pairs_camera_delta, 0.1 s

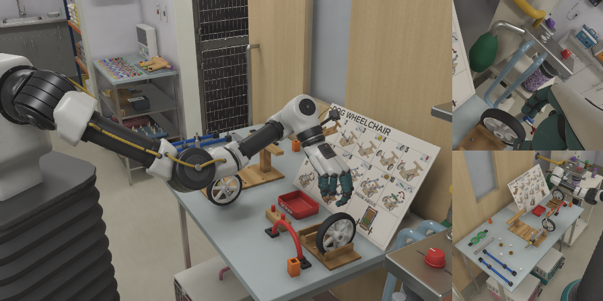R 263 112 1060, 6 91 40, 55 31 -78, 39, tips 15 20 124, 24 73 125, 7 73 125, -10 40 66, -21 39 60. Base. Camera 734, -5 -91 -42

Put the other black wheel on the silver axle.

position x=+10 y=+3 z=-8 rotation rx=+0.9 ry=+4.8 rz=+2.6 thumb thumb_x=+0 thumb_y=+0 thumb_z=+0 index index_x=+0 index_y=+0 index_z=+0 middle middle_x=+0 middle_y=+0 middle_z=+0 ring ring_x=+0 ring_y=+0 ring_z=-1 little little_x=+0 little_y=+0 little_z=+0 | base forward=+0 left=+0 turn_left=+0.0
